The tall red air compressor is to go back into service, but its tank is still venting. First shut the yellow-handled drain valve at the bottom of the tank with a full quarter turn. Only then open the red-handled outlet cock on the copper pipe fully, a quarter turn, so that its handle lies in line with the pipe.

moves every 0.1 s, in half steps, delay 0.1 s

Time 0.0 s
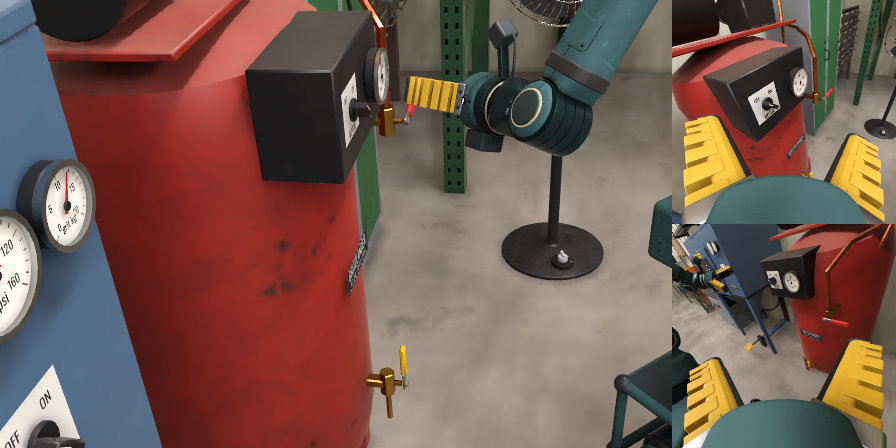C532 R613604615419525447449511585087e700547586 L531607495455518587586534538087e604533471

hold
R500506500 L500506500
R500518500e500518500 L500518500e500518500
R500536500e500536500 L500536500e500536500
R500550500e500546502 L500548500e498546500
R500552500e498546504 L500552500e494546498
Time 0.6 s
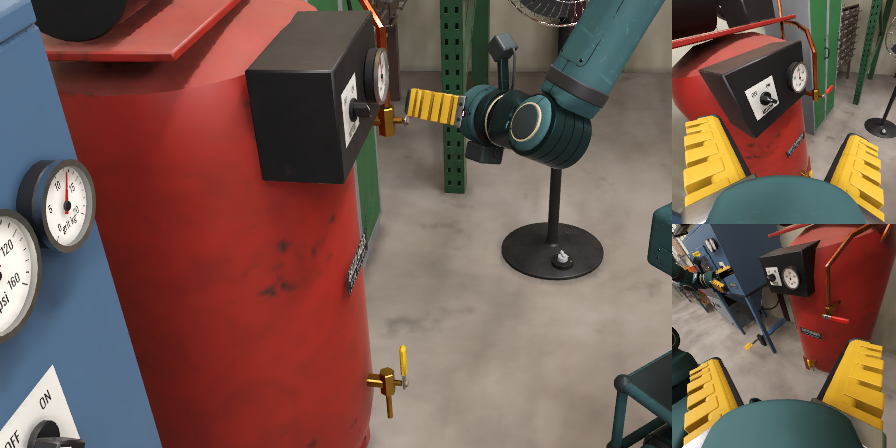C532 R613610615419525447448511585087e700551586 L531612495455518587586534538087e603536470

R500546500e498544502 L500548500e496544498
R500544500e500544500 L500544500e498544498
R500536500e502540498 L500536500e506542502
R500522500e504530494 L500522500e512532505
hold
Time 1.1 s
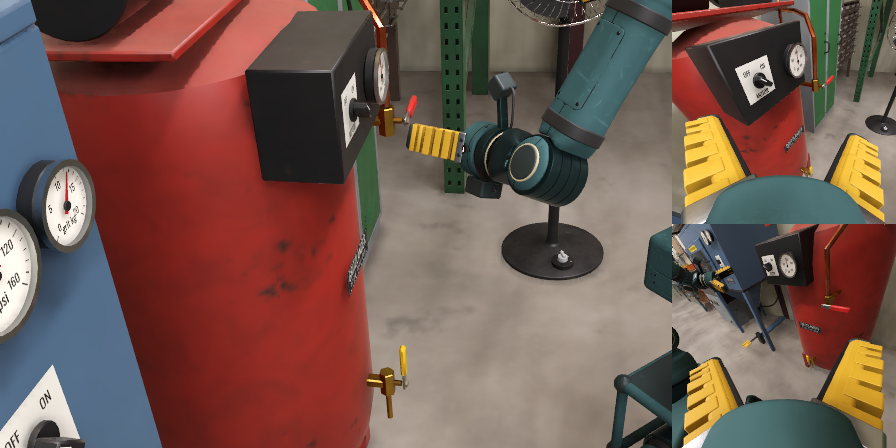C532 R613621615419525447449511585087e700563586 L531624495455518587586534538087e603548470

hold
hold
hold
hold
hold
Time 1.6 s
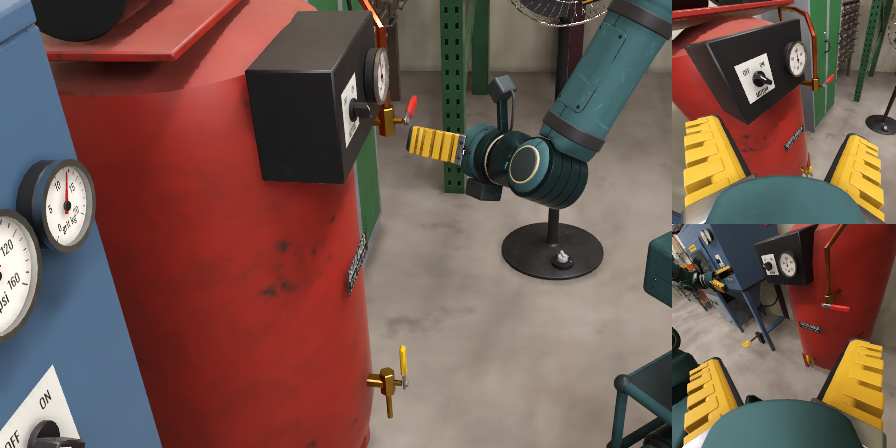C532 R613621615419525447449511585087e700564586 L531624495454519587586534538087e604550471

L498508500498502498500
L496518502494502496500
L494532504492504494500
L494544506488506493500
L492558506483508489500
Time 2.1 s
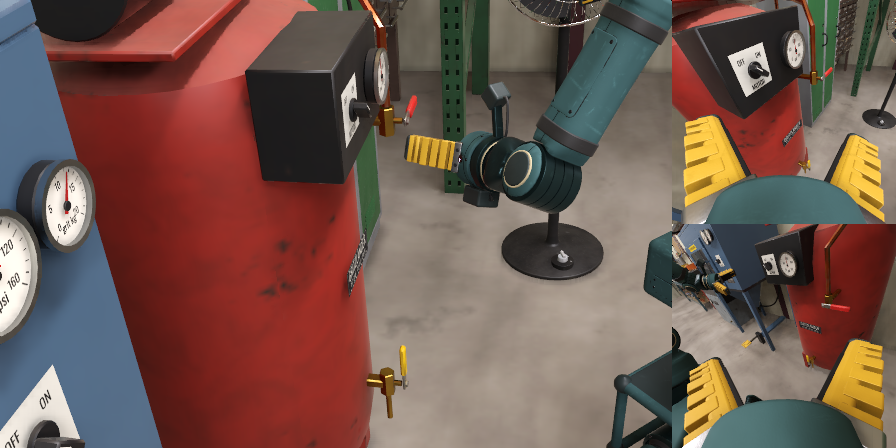C532 R613621615419525447449511585087e700564586 L530629496457524587588533534087e601550470

L493568508477510487500
L493580508473514488500
L494592508471516488500
R500500500 L496602508467518488500
L498610508461522488500
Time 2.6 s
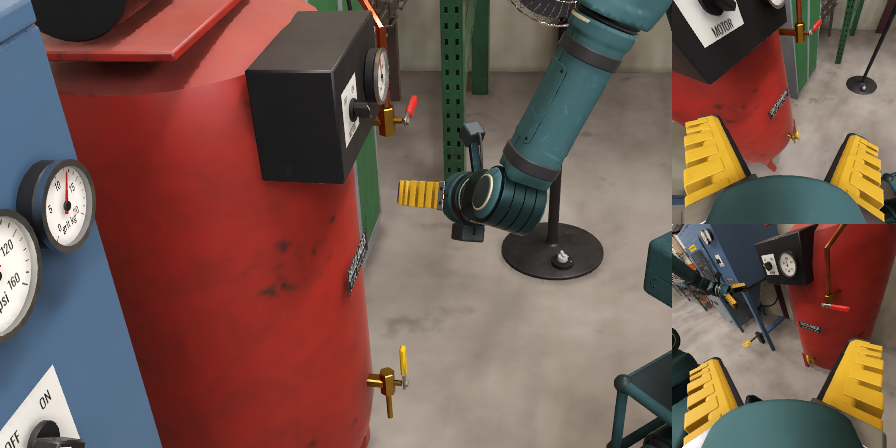C532 R613621615419525447449511585087e700564586 L528649498471547584594528517087e589555467

L502616508459526490500e428536504
L502620506457528493500e423542515
L504622506454532497500
L504626502452536501500
L502628500450540505500
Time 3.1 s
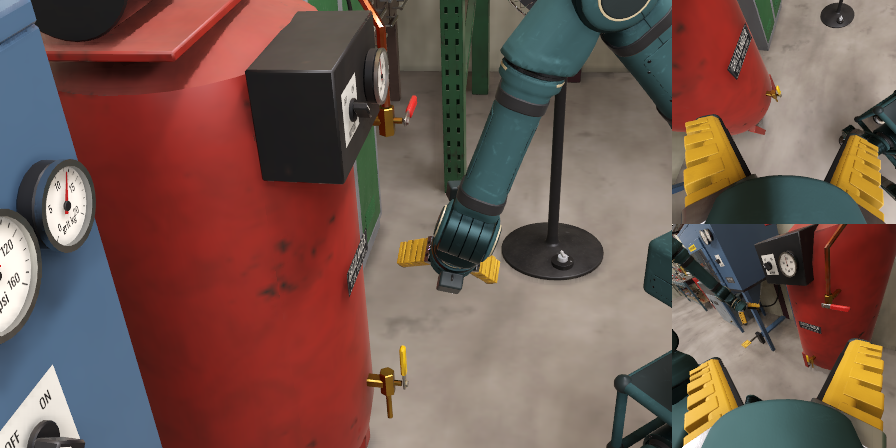C532 R613621615419525447449511585087e700564586 L529681500495577564596522482087e569565468

L498622500452544509500
L494616504455546513500
L491616509455550519500
L485608513457552523500
L481602519462556526500
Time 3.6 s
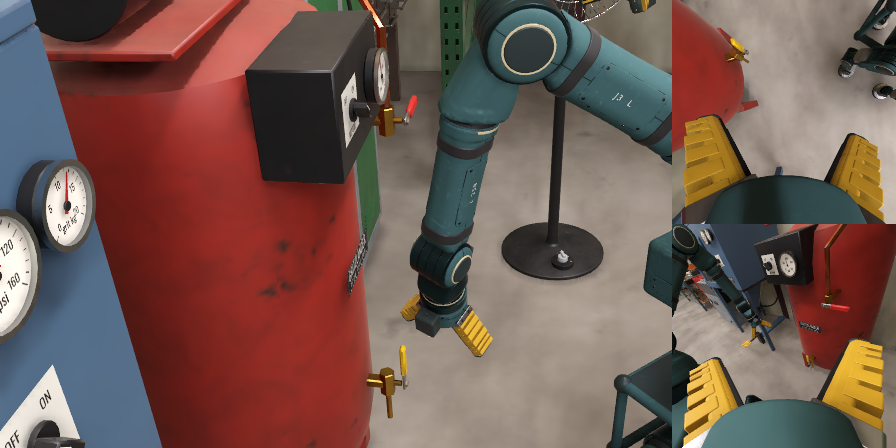C532 R613621615419525448449511585087e700564586 L527713501504596527576514436087e550583479

L476592530466556528500
L474590540470558532500
L477580551476558534500e479574583
L480574561482558533500
L482566571486556533500
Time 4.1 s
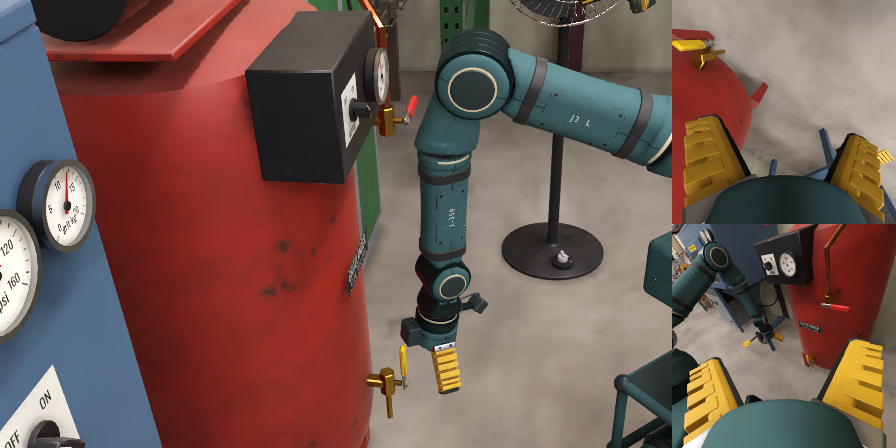C532 R613621615419525448449511585087e700564586 L521737511485599502530507405087e540603500

L491558575490554533500e503570582
L497552578494552530500e511562579
L503546582498550528500e515560573
L509540578502544526500e518556565
L516534573503540524500e520550557
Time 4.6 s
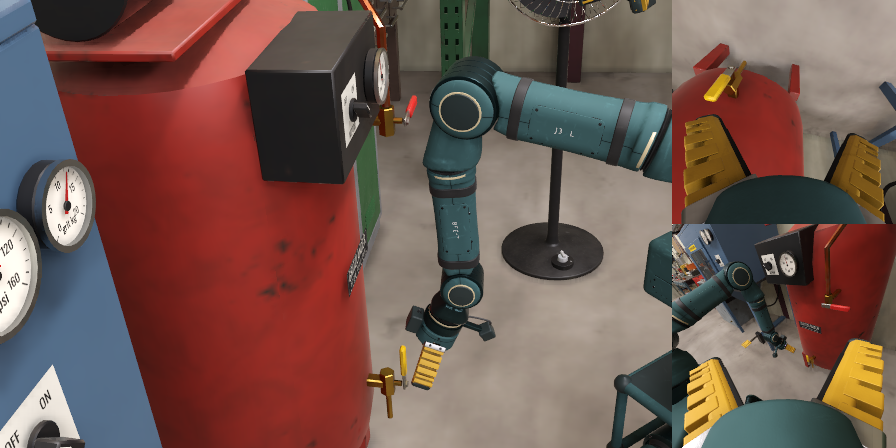C532 R613621615419525447449511585087e700564586 L519751531461592509482502402087e540621521

L520528567505536520500e519544547
L520522561505532516500e518536539
L519520551505528514500e518532535
L519516541505522512500e518528531
L516510529504516508500
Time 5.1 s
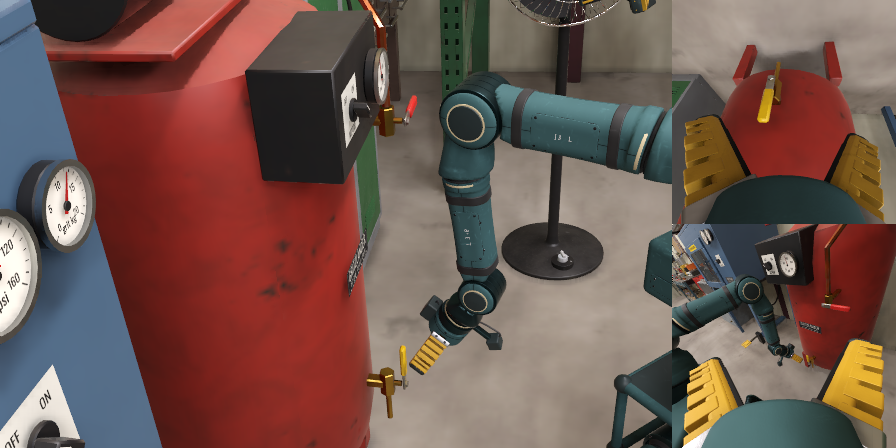C532 R613621615419525447449511585087e700564586 L524758547452584526453500412087e545632534

L511506519502510506500
L505502510
hold
hold
L483516513500500500464
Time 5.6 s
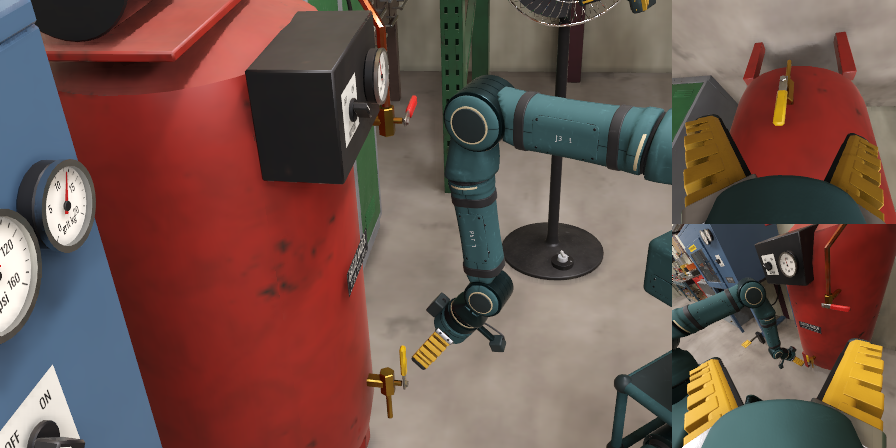C532 R613621615419525447449511585087e700564586 L526759551451582530448500415087e548634537

L464532526
L454544533
L456544529
L463542524
L471538520
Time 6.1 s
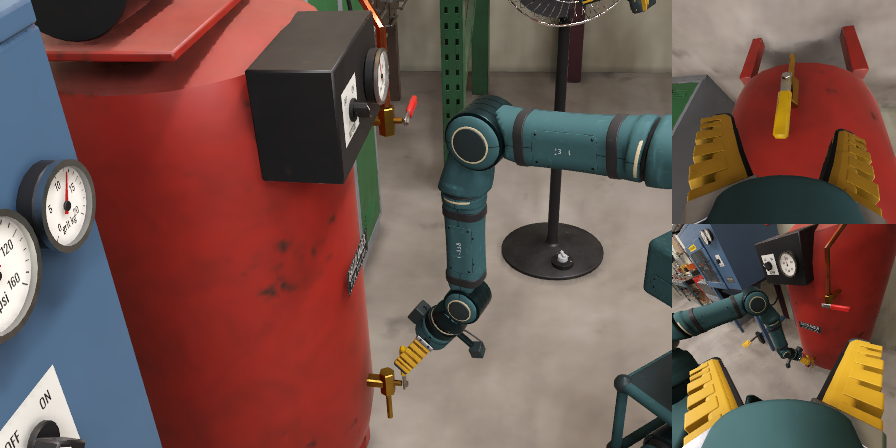C532 R613621615419525447449511585087e700564586 L516768557451582530448500415067e548643537

L481528513
L487518509500500500460
L492510504500500500460
L496506502500500500469
hold
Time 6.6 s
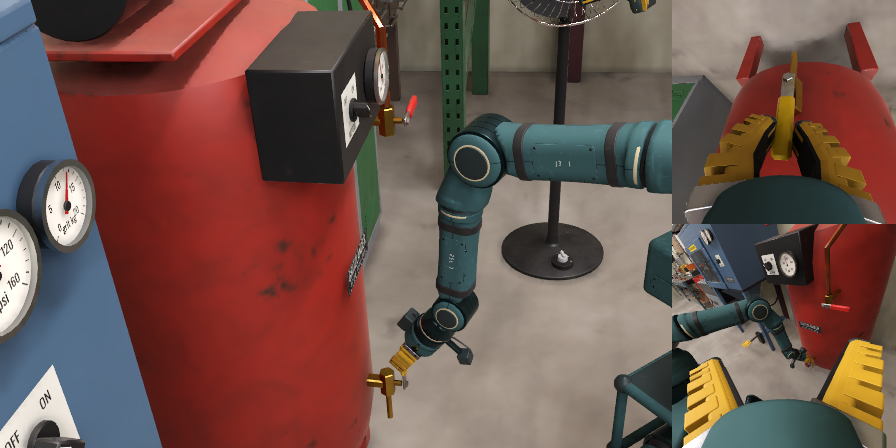C532 R613621615419525447449511585087e700564586 L512774560451582530448500415018e549651537

hold
hold
hold
L498504504496510502500
L501506510490518507500
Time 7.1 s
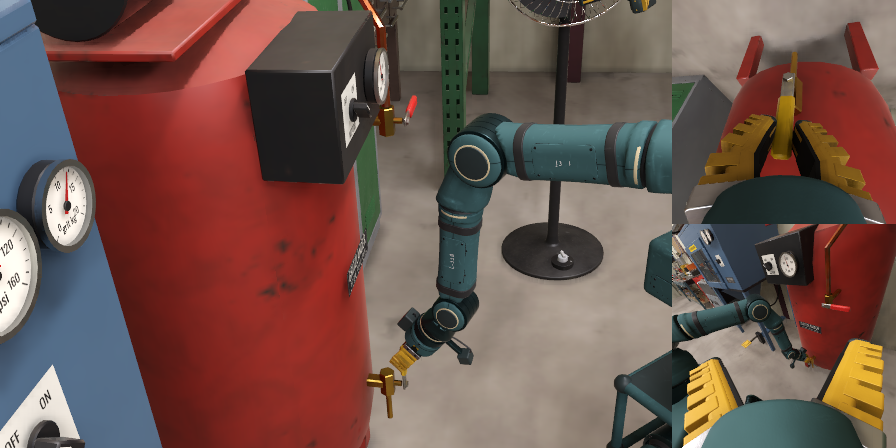C532 R613621615419525447449511585087e700564586 L512774560451582530447499415017e549651537

L503506516487524511500
L503506518483530515500
L505508518481534517500
L505510518481532517500
L505512522483532517500
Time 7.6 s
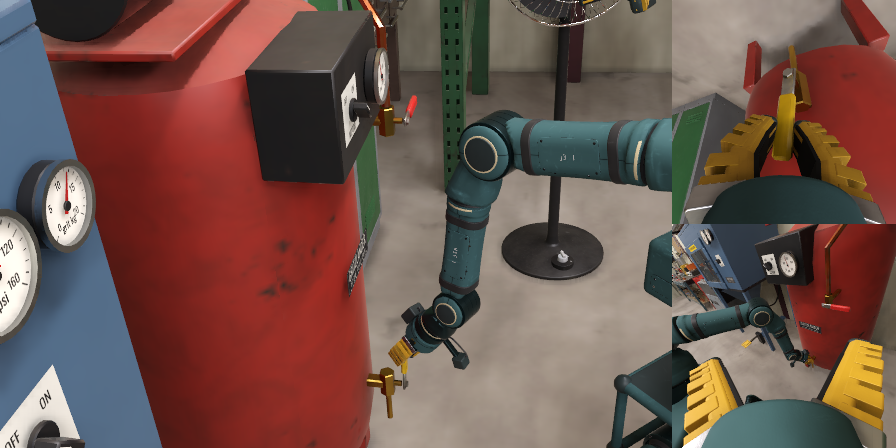C532 R613621615419525447449511585087e700564586 L513774564449581531430482431017e554652544

L508514526483536517500
L508518528483536517500
L508520528483536517500
L508524530483534517500
L506528528483534517500
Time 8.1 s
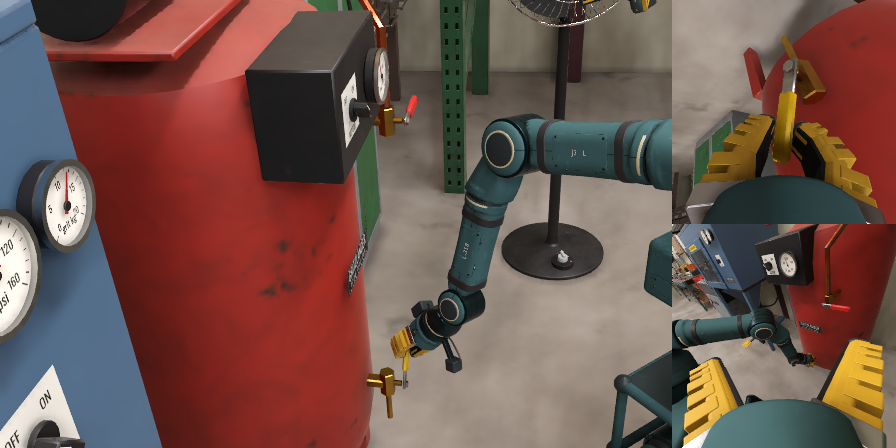C532 R614621615419525447449511585087e700564586 L514777569446578532418461458019e564658553

L508532526483534517500
L507534522485532517500
L507538520483530517500
L507540516483530517500
L505542512483530517500
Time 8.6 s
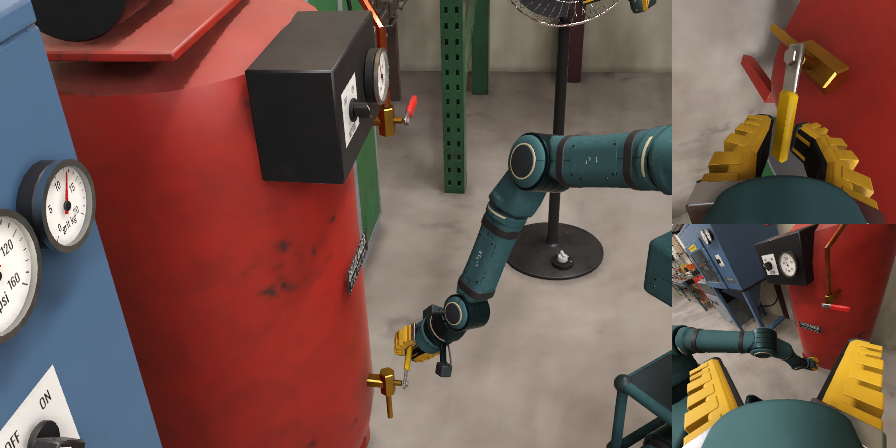C532 R614621615419525447449511585087e700564586 L515784576442574534419442490020e576669557

L504540508485526517500e519552485
L502538502485524519500e509546479
L500528500487520517500e503536482
L500522498487518513500e501526484
L500516498491512509537e501518488
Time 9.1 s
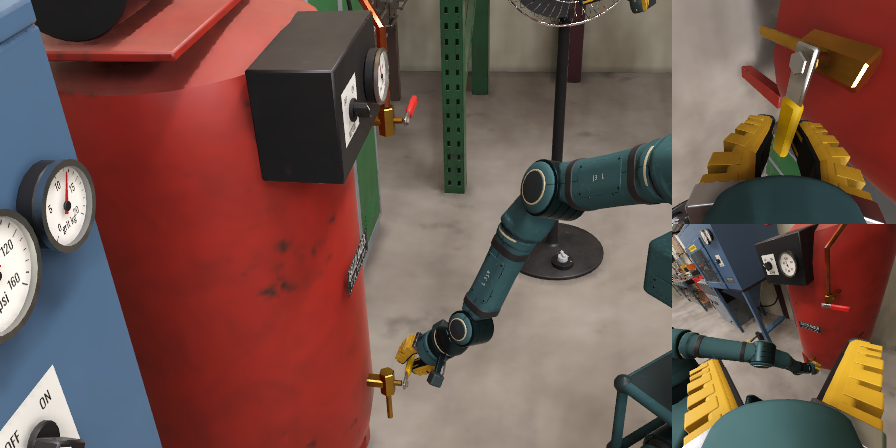C532 R613621615419525447449511585087e700564586 L516793577440571537429431517019e581681554

L502514496494508504500
L502512496
hold
hold
hold
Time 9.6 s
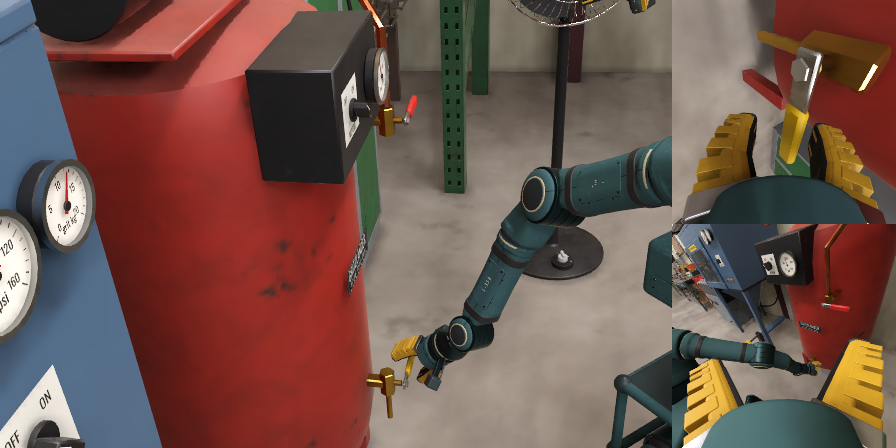C532 R613621615419525447449511585087e700564586 L516795577440571538432430522052e581684552

hold
hold
hold
L514480493e493468516
L531458488e494440534
L546434491e507418548
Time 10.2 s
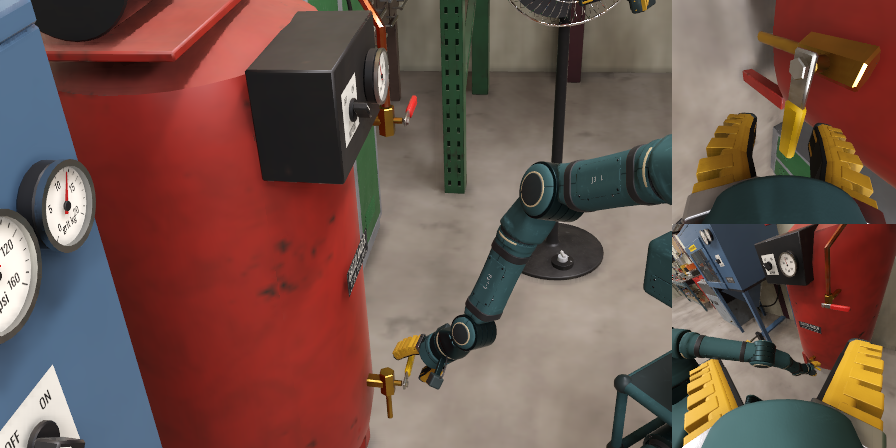C532 R613621615419525447449511585087e700564586 L518792576440570538432430522052e581682554

L554420499
L553408507
L549404513498498498500
L545398519
L539400522
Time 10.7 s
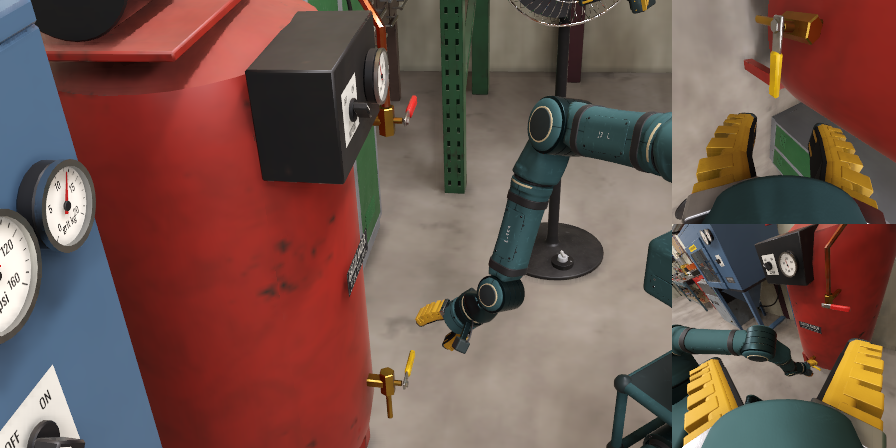C532 R613621615419525447448511585087e700564586 L531769577440571537431431522052e586657567

L536400524500498500500
L534396526500496498500
L532396526
L528394526498496498500
L526394526
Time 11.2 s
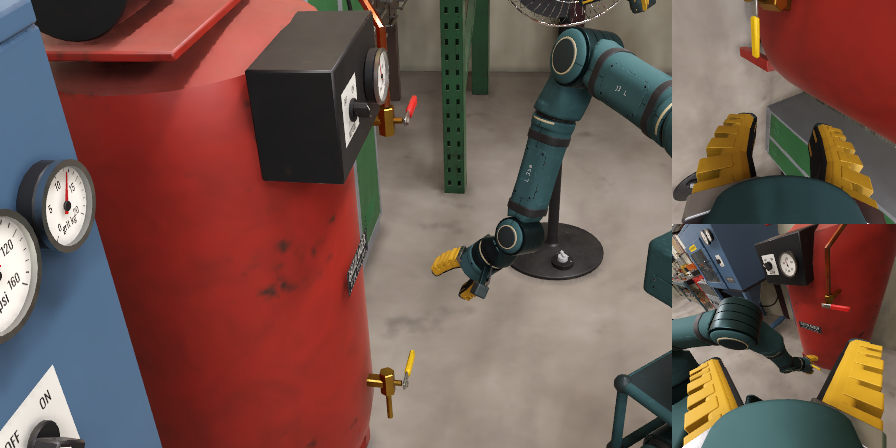C532 R613621615419525447448511585087e700564586 L540742583440572535430431521052e595630572

L524396527
L522394527500498500500
L520394525500496498500
L516396525498496498500
L514394527498496500500
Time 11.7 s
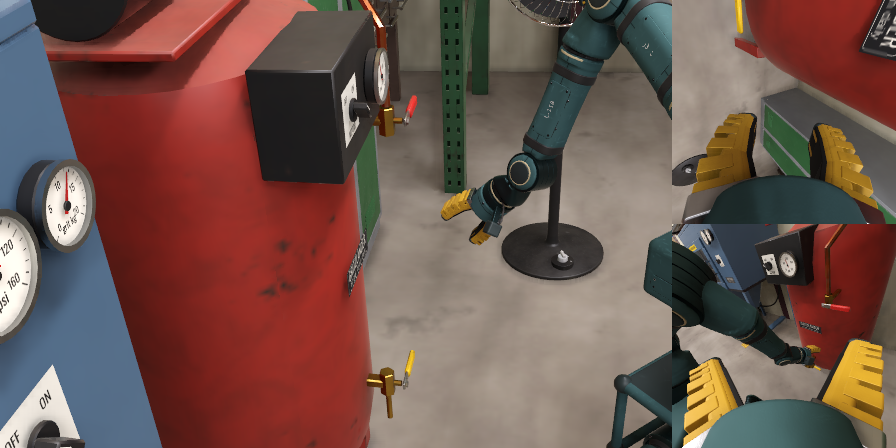C532 R613621615419525447448511585087e700564586 L546714590440573533429432520052e607604569

L512392529
L508394528500496498500
L504392528
L502396528498498500500
L496394530498498500500
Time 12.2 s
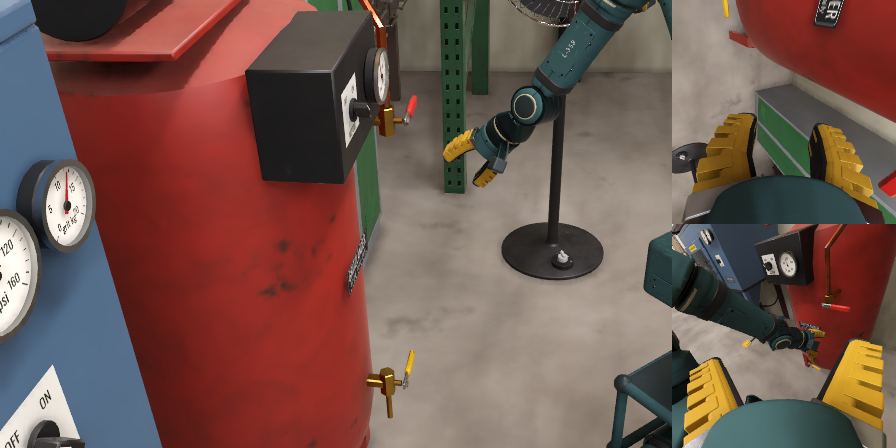C532 R613621615419525447448511585087e700564586 L548686597440574531428433519052e620584559

L490396531498496500500
L478398531
L470408534500498500500
L454428535
L442450536
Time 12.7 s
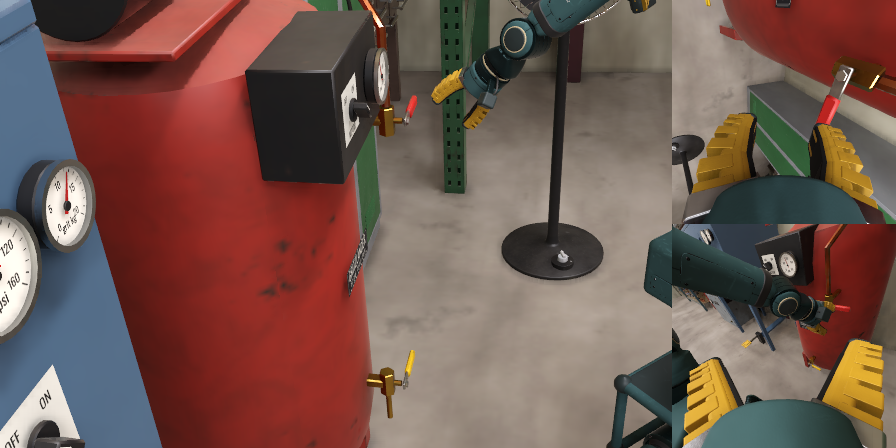C532 R613621615419525447448511585087e700564586 L543660605440574529427434518052e629575551

L438486532
L440512528
L449526521
L463528514
L475524510
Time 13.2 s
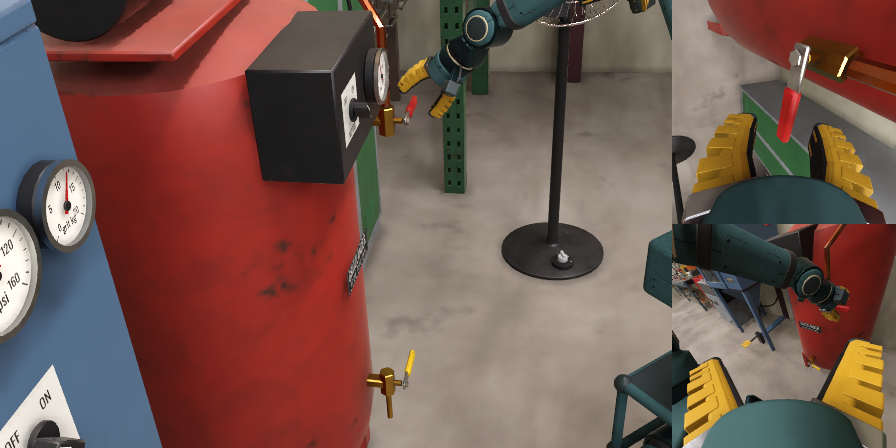C532 R613621615419525448449511585087e700564586 L528659612440574529427434518052e617579555

L484520507500500500460
L490512505500500500460
L496506502500500500460
hold
L500500500
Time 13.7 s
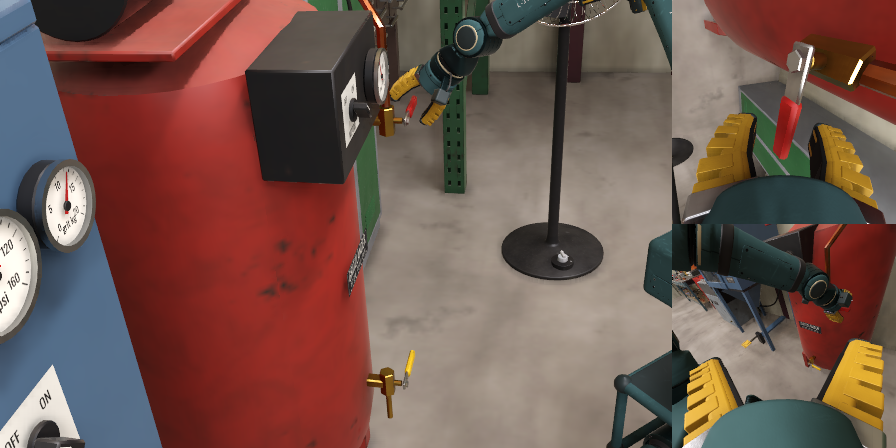C532 R613621615419525447449511585087e700564586 L525663614440574529427434518051e613582557

L500500500500500500463
hold
hold
hold
hold
